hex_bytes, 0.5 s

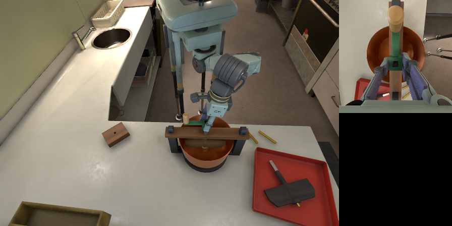R 76 547 384, -20 98 1, 10 1 100, 30. Base. Camera 1672, -9 77 63, 99 12 0

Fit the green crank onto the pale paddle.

7BB803941800800800D81800800800
